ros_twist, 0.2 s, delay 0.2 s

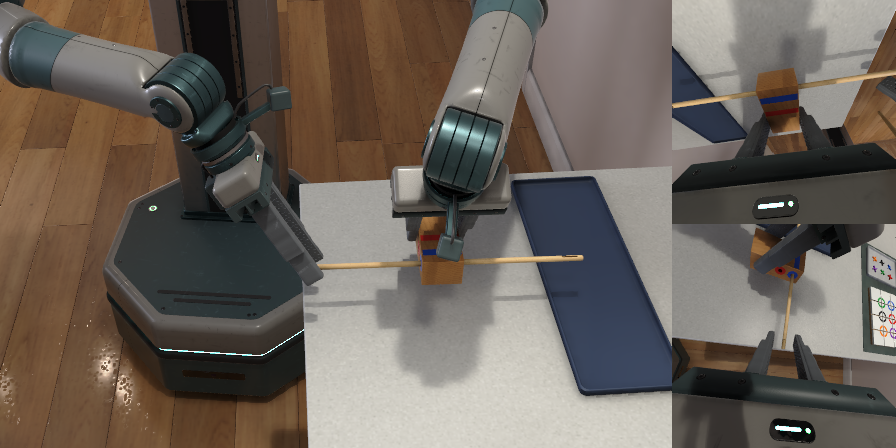R 693 291 72, 16 53 -83, 96 11 25, 36. L 616 444 70, -50 -6 -87, 12 -99 0, 50. Camera 1450 406 822, -74 -8 -67, -9 100 -2

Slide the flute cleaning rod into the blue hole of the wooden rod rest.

right_twist: {linear: {x: -0.007, y: -0.012, z: 0.024}, angular: {x: 0.00, y: 0.00, z: 0.00}}
right_gripper: {position: 0.036}
left_twist: {linear: {x: 0.000, y: 0.000, z: 0.000}, angular: {x: 0.00, y: 0.00, z: 0.00}}
left_gripper: {position: 0.040}
